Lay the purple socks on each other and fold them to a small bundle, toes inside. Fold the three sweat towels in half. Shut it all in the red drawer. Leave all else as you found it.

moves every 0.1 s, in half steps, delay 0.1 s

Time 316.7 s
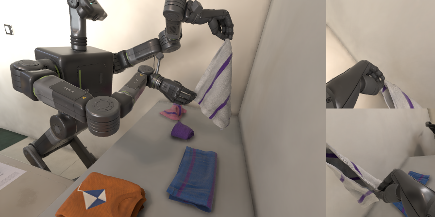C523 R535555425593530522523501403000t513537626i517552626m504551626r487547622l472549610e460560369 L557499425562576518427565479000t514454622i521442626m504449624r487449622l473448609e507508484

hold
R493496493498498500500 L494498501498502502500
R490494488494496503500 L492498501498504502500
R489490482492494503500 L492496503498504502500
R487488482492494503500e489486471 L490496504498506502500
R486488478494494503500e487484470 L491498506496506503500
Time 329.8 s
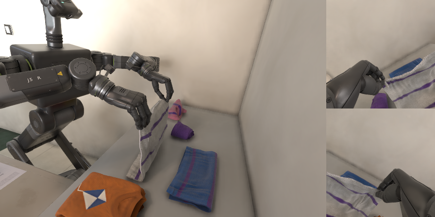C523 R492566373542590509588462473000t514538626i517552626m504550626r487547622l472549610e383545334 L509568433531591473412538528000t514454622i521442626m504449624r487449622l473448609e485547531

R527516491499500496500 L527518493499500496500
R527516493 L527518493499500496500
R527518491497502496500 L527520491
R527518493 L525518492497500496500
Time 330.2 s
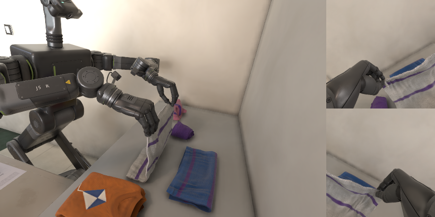C523 R498569371544590509588460473000t514538626i517552626m504550626r487547622l472549610e387548336 L515572431533590472413540527000t514454622i521442626m504449624r487449622l473448609e485549530

R517512495 L515510495
R506504499500500498500
hold
R496496501
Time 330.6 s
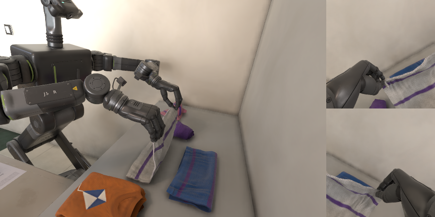C523 R501572370545589507587459473000t514538626i517552626m504550626r487547622l472549610e388549336 L518574430534589471413542527000t514454622i521442626m504449624r487449622l473448609e485550530

hold
hold
hold
hold
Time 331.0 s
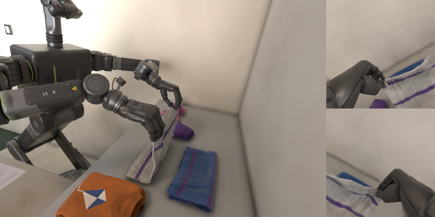C523 R501572370545589507587458473000t514538626i517552626m504550626r487547622l472549610e388549336 L518574430534589471413542527000t514454622i521442626m504449624r487449622l473448609e485550530

hold
R510504498 L510506498
R521514494500500498500 L521514494500500498500
R529520491499500496500e518508509 L527522491
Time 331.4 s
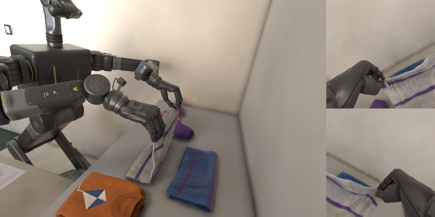C523 R503573369545589507587458473000t514538626i517552626m504550626r487547622l472549610e390550337 L520576430534589471413542527000t514454622i521442626m504449624r487449622l473448609e485551530

R529520491 L527520491499500496500
R527518491499500496500 L525518494
R525520494 L525518494499500496500
R525518492497500496500 L525518492
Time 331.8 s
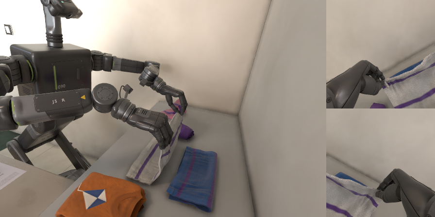C523 R509578368547588507586456473000t514538626i517552626m504550626r487547622l472549610e393552339 L526580428536589471414544527000t514454622i521442626m504449624r487449622l473448609e485554528

R525518492 L525518494499500496500
R525520492499500496500 L523518494
R523518494 L521516492497500496500e501506492
R523516494499500496500 L521516492
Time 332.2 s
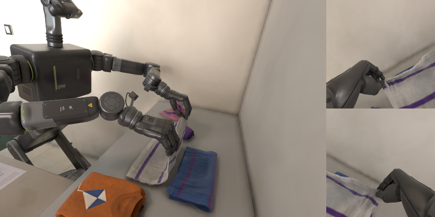C523 R515582366549587507585455474000t514538626i517552626m504550626r487547622l472549610e396555341 L531584426538588470415545527000t514454622i521442626m504449624r487449622l473448609e485556527

R521516492 L521516494
R521516494 L521516494500500498500
R521514492500500498500 L521516494
R521514494 L519516495500500498500
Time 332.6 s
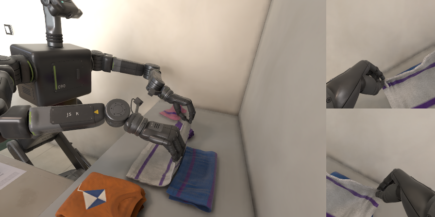C523 R519585364550587507585454474000t514538626i517552626m504550626r487547622l472549610e399557343 L536588425538587470416546527000t514454622i521442626m504449624r487449622l473448609e485557525

R519514495 L519514495
R517514495498500498500 L517514495499498496500
R517514495 L517512495
R517514493499500496500 L515512495
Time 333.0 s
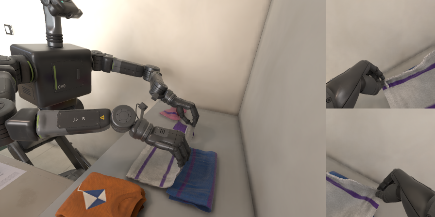C523 R524589363550586506584453474000t514538626i517552626m504550626r487547622l472549610e402558345 L540591423540587470416548526000t514454622i521442626m504449624r487449622l473448609e485559523

R517512493 L515512495
R515510495 L513512496498502498500
R515510495 L515512495
R513510496500500498500 L513510496500500498500
